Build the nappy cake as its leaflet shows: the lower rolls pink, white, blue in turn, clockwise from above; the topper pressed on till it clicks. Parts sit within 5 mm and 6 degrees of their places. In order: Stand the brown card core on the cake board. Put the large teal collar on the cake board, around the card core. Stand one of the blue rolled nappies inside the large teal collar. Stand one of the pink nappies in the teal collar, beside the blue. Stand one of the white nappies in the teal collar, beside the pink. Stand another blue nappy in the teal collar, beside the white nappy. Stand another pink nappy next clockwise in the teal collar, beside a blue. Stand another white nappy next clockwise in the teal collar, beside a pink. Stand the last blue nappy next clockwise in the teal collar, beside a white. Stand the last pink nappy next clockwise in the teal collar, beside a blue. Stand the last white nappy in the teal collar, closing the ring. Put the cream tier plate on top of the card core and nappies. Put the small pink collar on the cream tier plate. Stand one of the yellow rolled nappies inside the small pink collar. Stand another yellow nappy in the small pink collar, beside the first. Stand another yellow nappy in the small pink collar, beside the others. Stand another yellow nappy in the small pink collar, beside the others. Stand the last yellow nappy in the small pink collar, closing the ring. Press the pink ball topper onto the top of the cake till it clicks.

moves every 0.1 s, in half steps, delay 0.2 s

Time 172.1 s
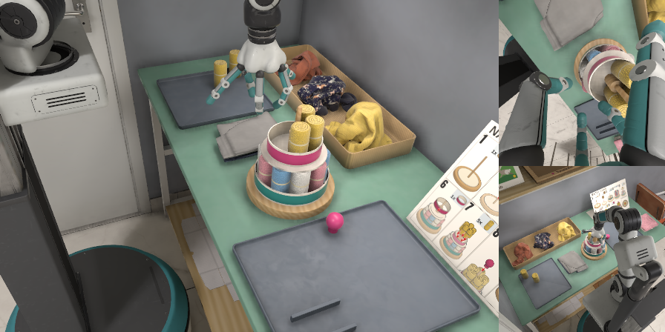C540 R505633468503600501550499414059t500463646i612464630m522530646r478531646l387464629e430500459

R472522604502518502500
R474522603502520502500
R476520605502520502500
R476520605502518500500i502499498
R476522603500518500500
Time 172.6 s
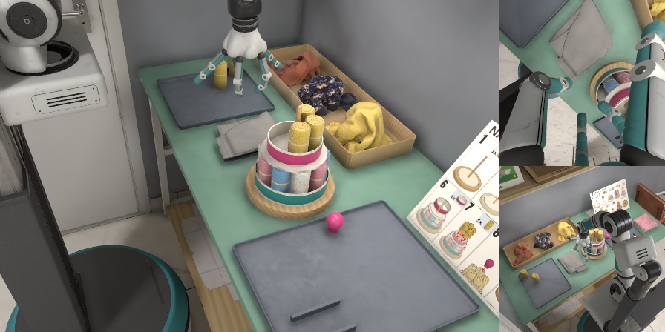C540 R496639496502600500535499406059t500463646i611464631m522530646r478531646l387463629e430501470

R476522603500520502500
R474522603502520502500i500500499
R474520603502518500500
R476520603502518500500
R476520603502518502500i503499497
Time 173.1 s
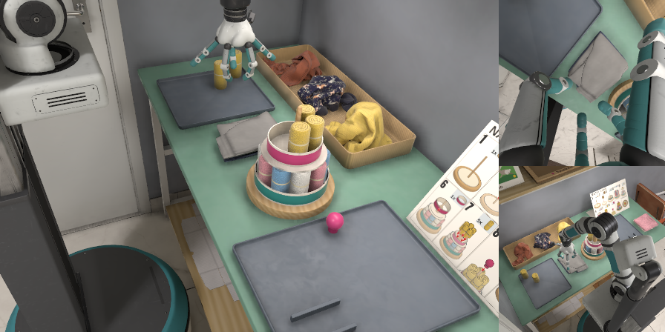C540 R490645525502600499518499402059t500463646i612464630m522530646r478531646l387463629e432506484

R476522603502518502500i504499496
R476522603502520502500i504499496
R476520603502520500500i504499496
R476520603502518500500
R476522603502518500500
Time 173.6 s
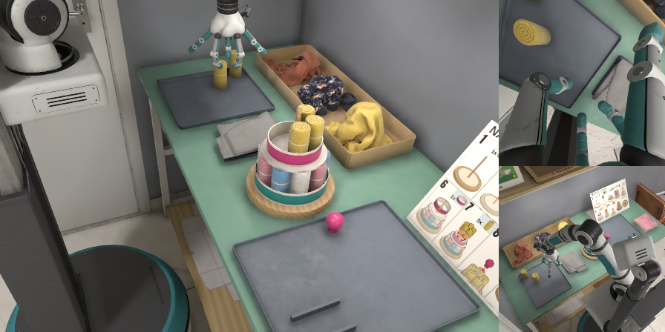C540 R483651554501600499499499400059t500463646i610465632m522530646r478531646l387463629e434515500

R475524601502518502500
R476528596502518502500
R480534585502516500500
R485538560502510500500
R492534532502506500500
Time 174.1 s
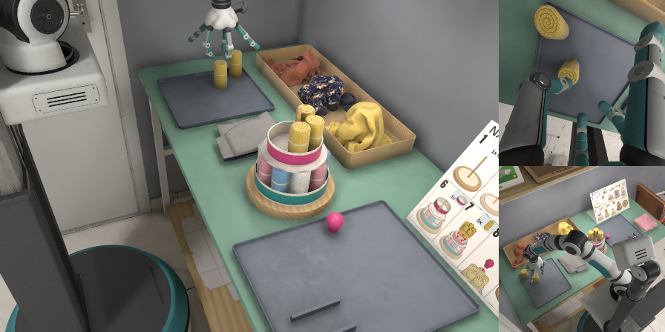C540 R477659582500600499482499402059t500463646i611464631m522530646r478531646l387463629e433529516

R496520511
hold
hold
hold
hold
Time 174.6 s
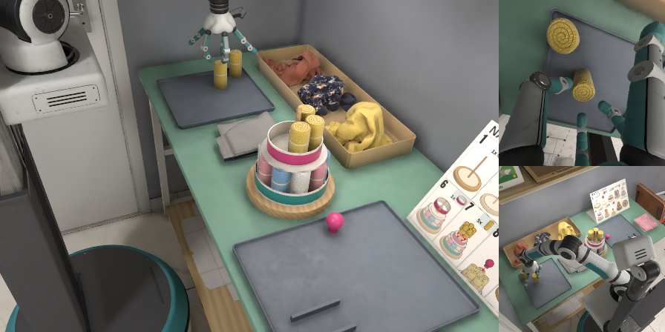C540 R475665589500600499478499402059t500463646i611464631m522530646r478531646l387463629e433538522

hold
hold
R501496494
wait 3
R500520498t500502500i502499498m499498500r502498500
R502538498t500506500m497495500r504495500
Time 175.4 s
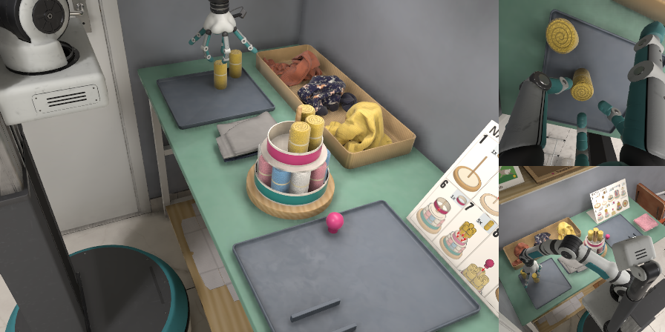C540 R476665589500600500478500402059t500463646i611464631m522530646r478531646l387463629e433537522

R501538496t500509500m495492500r506492500
R500522498502500500500t500503500m499499500r501499500
R500508498t500503499i501500499m498497499r502497499l502500501
Rt500505498i497501503m496496498r503495498l505502505
Rt500506498i494502505m496495498l506502505
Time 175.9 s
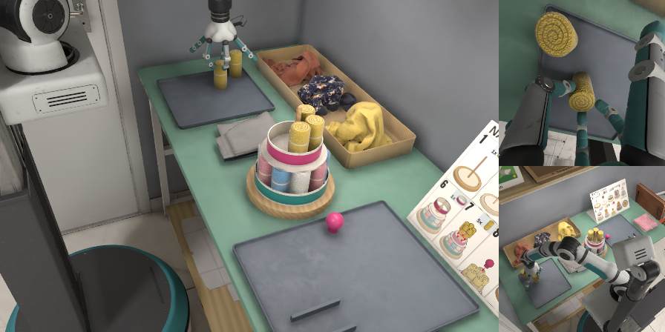C540 R476672589500600500478500402045t500470646i611464631m518525646r482525646l387463629e435542524

R499494496i493502506l506502505
R500476492i493502505m498497499l508502506
R504456481500502500500i496501503r503497499l505502504
R513442453500504500500
R522440424500508500500i497501502
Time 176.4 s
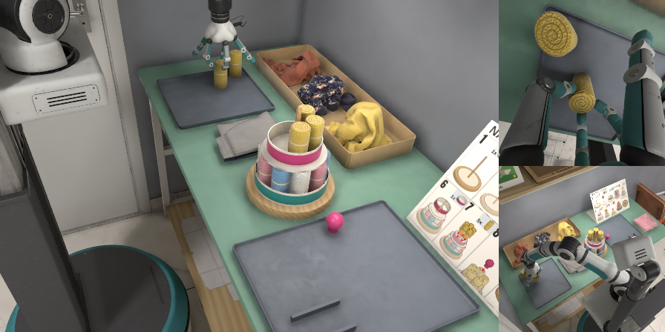C540 R476671588500600500478500402042t500472645i603467638m517523645r483524646l398467638e434541523

R529444409500510500500i498501501l499500499
R532452402500510500500t500504499r502497499
R531454400500510500500i498501501
R531456400498510500500i496501502
R531456400498510500500i495501503m498497499r503496498
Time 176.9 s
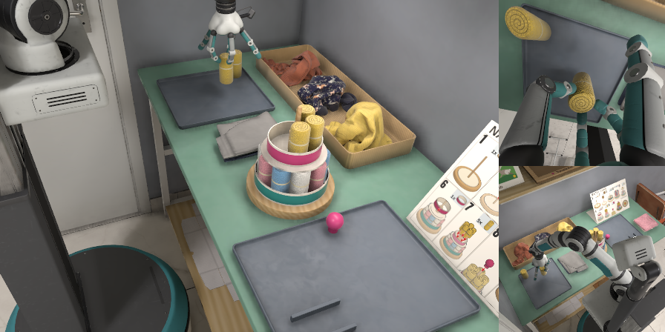C540 R483657569501600501472501404041t500472645i599468641m517523645r483523646l402469642e435525510

R531456400498510500500i495501503
R531454400500510500500i496501502
R531456400500510500500t500504499i498501501
R531456400498510500500r502497499
R531456400498510500500i498501501
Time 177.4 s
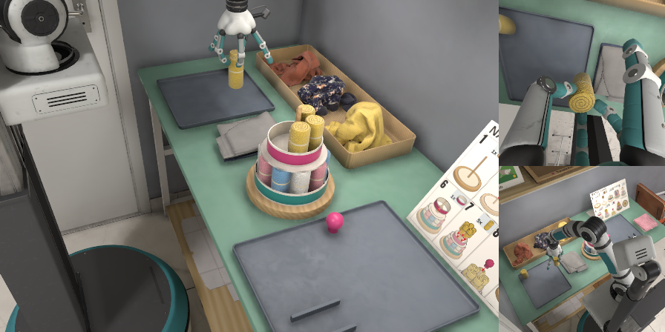C540 R491645542500600501463501407040t500473645i593469644m517522645r484523645l404469643e435512493

R531456400498510500500t500504498m498497499r502496499
R531456400498510500500
R531456400498510500500
R531456400500510500500
R531456400500510500500
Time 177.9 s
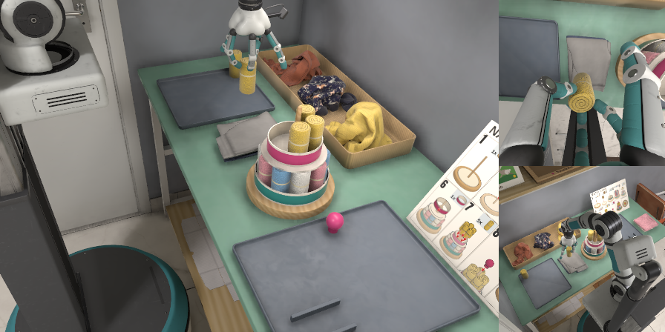C540 R500634515500600501454501411039t500473645i591470645m516522645r483523646l404469643e432504478

R531456400498510500500
R534456402498510500500
R531456400498510500500
R531456400498510500500
R531458400500510498500
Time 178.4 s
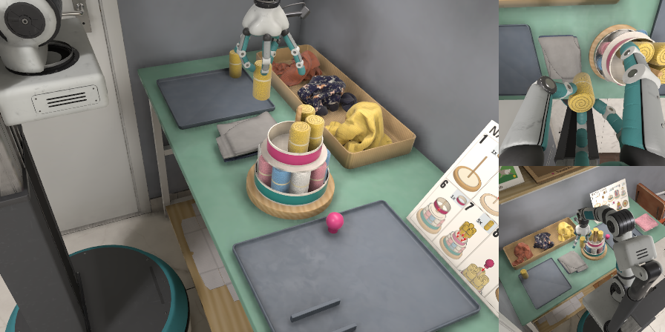C540 R509622489500600501446501416038t500473645i590471645m516522645r484522646l404469643e429500466

R532464402500510498500
R528474407498510500500
R521496431498508500500
R512514457
R504512481
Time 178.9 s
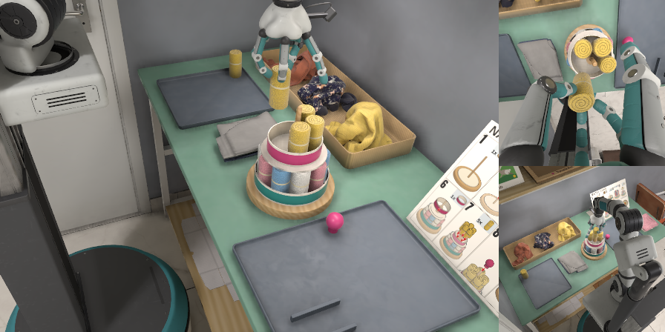C540 R517612462500600501438501422038t500473645i590471645m516521645r484522646l404469643e429499458

hold
Ri499500500m498498500r503497499
hold
R498498500500502500500
Rt500504499m497497499
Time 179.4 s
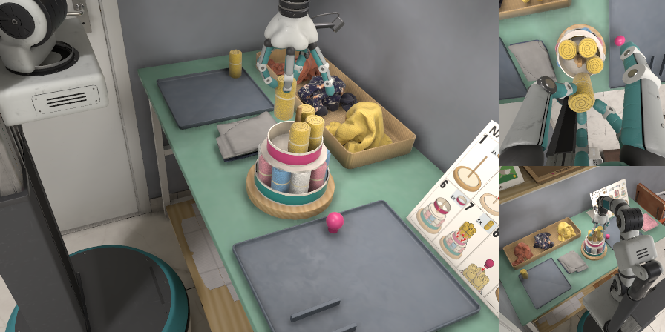C540 R519614457500600500437500423038t500473645i590471645m516521645r484522646l404469643e431500456

R498512498
R498534498
R498554498t500505498r504496498
R498566498
R498570498
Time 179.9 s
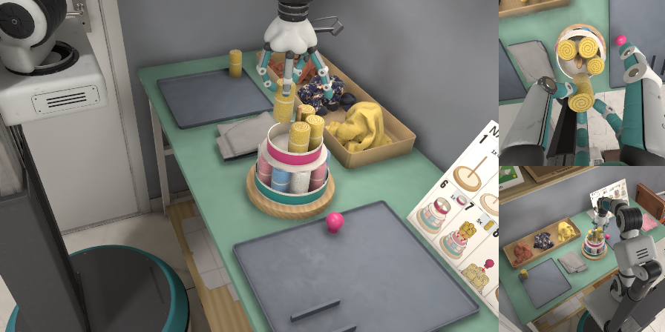C540 R519618457500600500436500423038t500473646i589471645m516521646r484522646l404469643e433501456

R498568498
R498560498
R498548498
R498532498
hold
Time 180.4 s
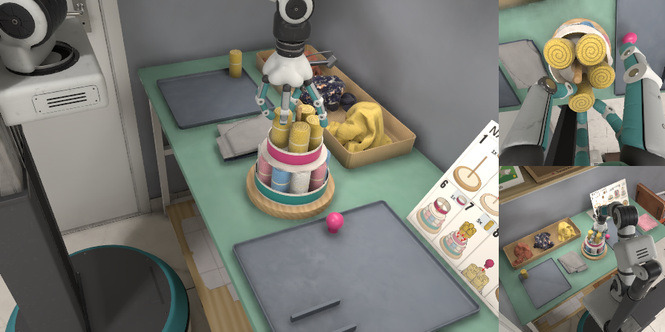C540 R519636457500600500436500423037t500474645i589471645m516521646r484522646l404469643e442507456

hold
hold
hold
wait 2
R498500500
hold
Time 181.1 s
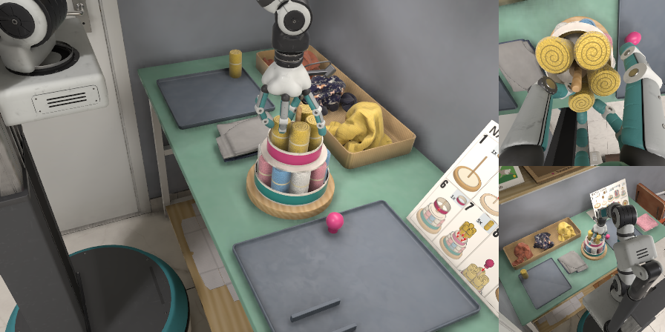C540 R519641457500600500436500423037t500474645i589471645m516521646r484522646l404469643e444509456

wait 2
Rt500502499m499498499r501498499l498499499
R498502498t500499500m500499500r500499500l499500500
Rm500501500r500501500
Rm501501500r500501500
Rt500499500m501502500r500502500
Ri502500499m501502500r499502500l498499499
Rt500494500i506498497m504505500r496505500l495498497
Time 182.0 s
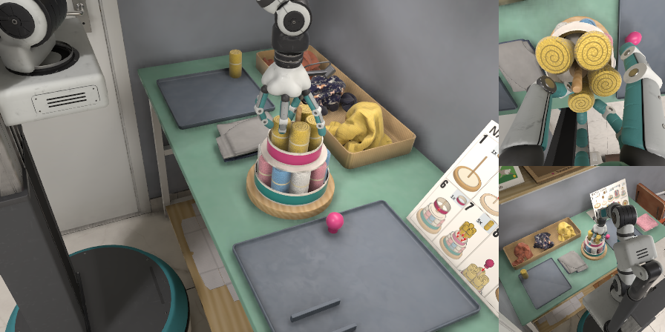C540 R519641457500600500436500423040t500472645i589471645m516522646r484523646l405470644e444509456

R498494500t500490500i513496493m505508500r495507500l490496493
R498474500t500491501i513496492l487495490
R497452505t500495501i513496491
R493440528500496500500i511496491r498502501l495498496
R487442556498494498500i509497493l496499496
R482466583498492498500i506498495l496499496
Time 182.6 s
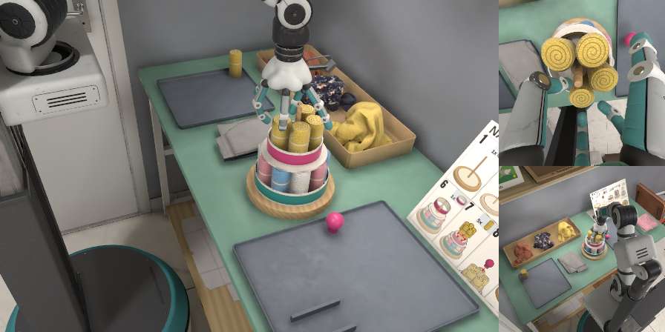C540 R519636457500600500436500423058t500462646i603467637m521530646r479530646l394465635e441507456

R479494598500490500500i503499497
R477512602500488500500l495498495
R477518600500488498500i502500498
R477520598500488498500i502499498
R475520599500490498500i502499498l498500498
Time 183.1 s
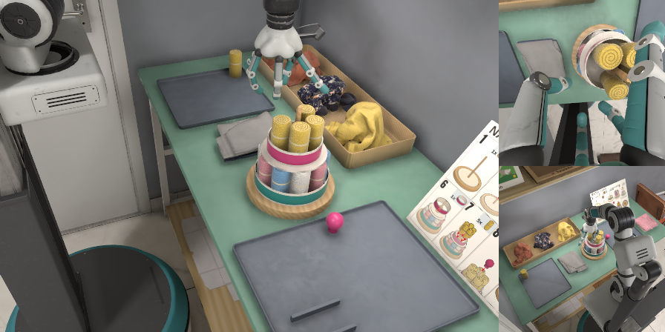C540 R515630479501600499442500418060t500462647i610464632m522531646r477531647l392465634e436503465

R477520600502490498500i503499497l497500498
R477520600502490498500i504499496
R477520600500488500500l498499498
R479520600500488500500l496498496
R479520600502490498500
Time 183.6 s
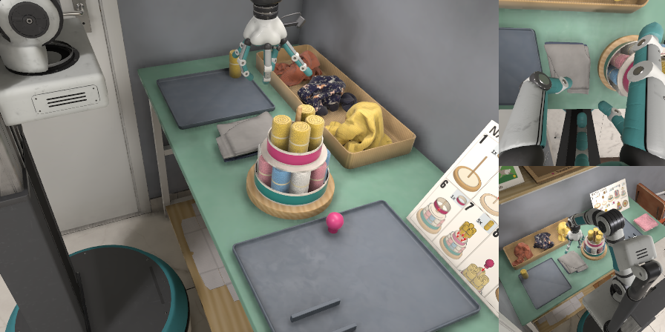C540 R509636507503600498451500413060t500462647i610464632m522531646r477531647l391465633e436506477

R477520598502490498500
R477520598502488498500l496499496
R477520598502488498500
R479520598502490498500
R479520598500490498500
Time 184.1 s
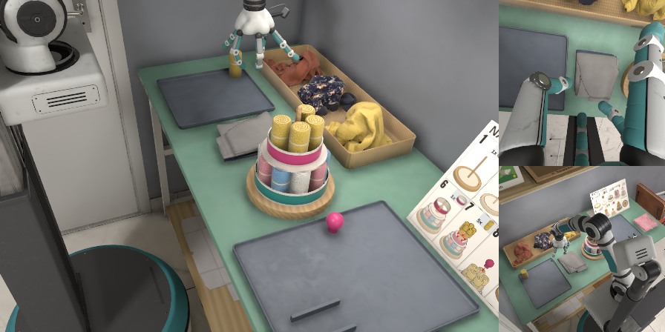C540 R503642535505600497461500408060t500462647i610464631m522531646r477531647l389464631e438513491

R477520598500490498500
R477520600502488498500
R477520598502488500500
R479520598502490500500
R479518598502490498500
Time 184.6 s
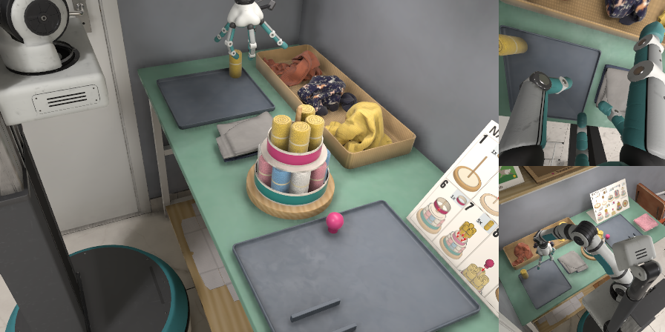C540 R497648563507600497470499404060t500462647i610464631m522531646r477531647l389464631e438523506

R477518600502488498500
R477520598502488498500
R478524596502490498500
R479530592502490498500
R482534583502490498500
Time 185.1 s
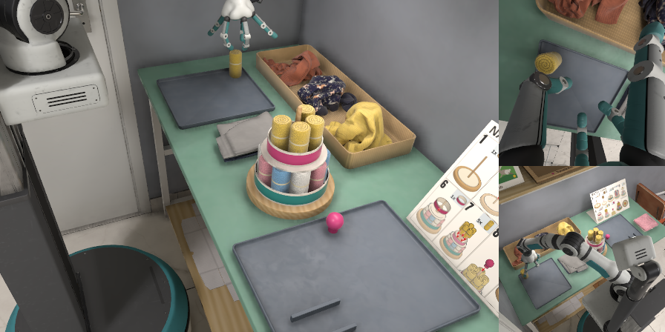C540 R492654591508600498481499402060t500462647i610464631m522531646r477531647l389464631e436538520

R487536556
R493532528502496498500
R498518509
R498504500502500500500
hold
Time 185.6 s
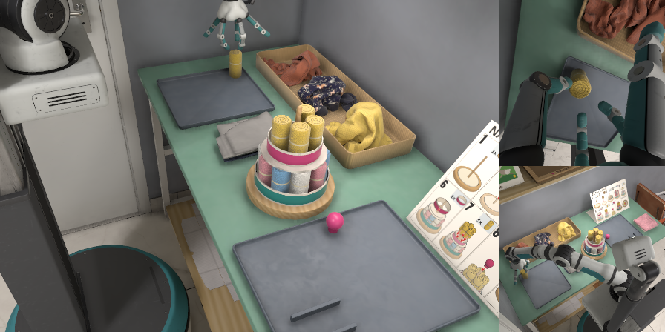C540 R488663610510599498487499401060t500462647i610464631m522531646r477531647l389464631e435558530

hold
hold
hold
R501496496
hold
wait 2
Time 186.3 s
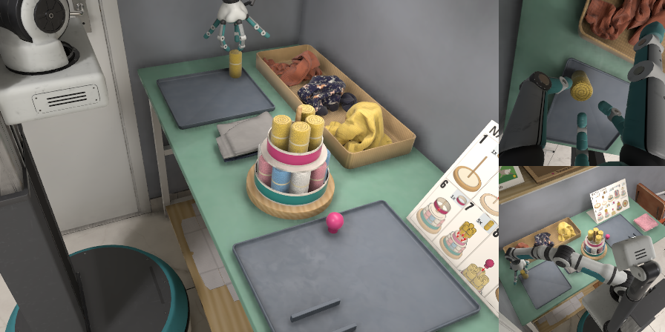C540 R488664610510599499487500401060t500462647i610464631m522531646r477531647l389464631e435558531

R499522496t500503500i502499498m499498500r503496499l498499498
R501544496t500507500m497495500r505493499
R501542496t500510500m495492500r506491499
R501526496t500503500m499499500r500499500
R499512496t500504498i501500499m498497499r502497499l500500499
Rt500506497i497501503m497496498r503495498l504501503
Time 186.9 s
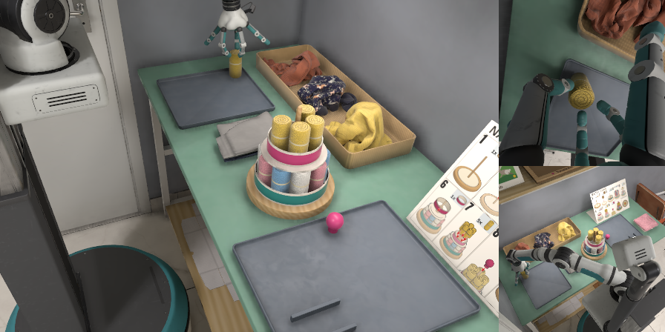C540 R488671610510600498487500401049t500468647i611464631m519527646r481526646l389464631e435564531

Ri494502505r504494498l507502506
R499492496i493502506m497496499l506502505
R500476492i493502505l504502503
R502456481i494502505l503501502
R509444453
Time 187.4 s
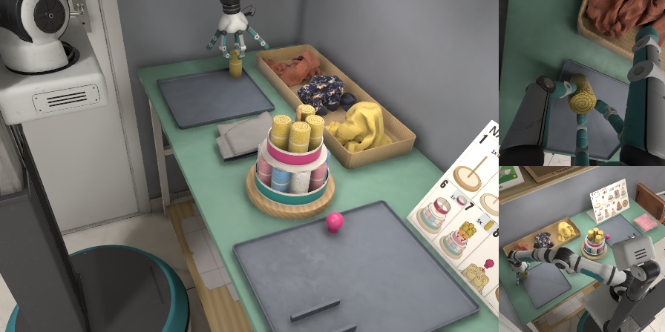C540 R488673610510599499487500401042t500472645i606465635m517524645r483524646l396466637e436564531

R516442427500502500500i495502503
R519446409i497501502l498500499
R521452402500502500500
R523456402498504500500t500504499i497501502
R523458402i498501501
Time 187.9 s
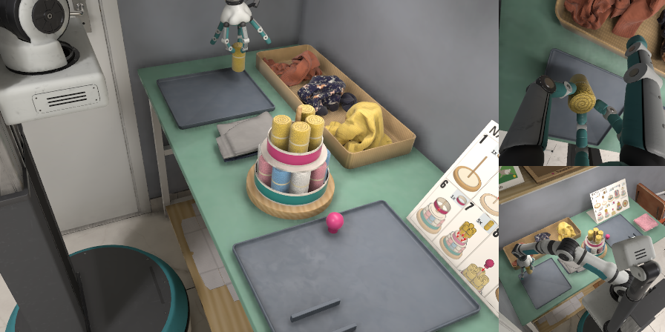C540 R492660596510599499487501401041t500472645i598468641m517523646r483523646l403468642e437544524

R521460400
R521458400500502500500
R523458400500504500500t500504499i498501501m498497499r503497499
R523458400
R523458402498504500500
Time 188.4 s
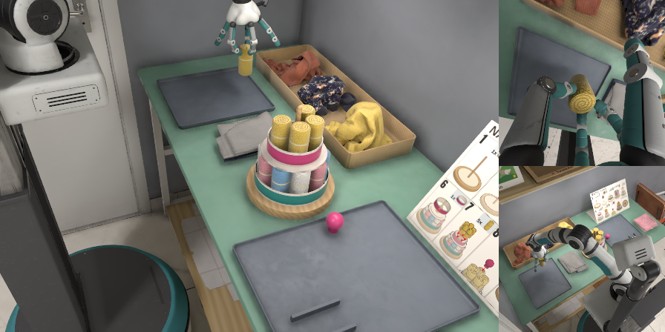C540 R498649569510599499484501401040t500473645i596469642m517523646r483523646l400468640e437525508

R523458402i497501501r503496499
R523458400
R521458400500502500500
R521458402500504500500t500505498i497501501m497497499
R523460402498504500500
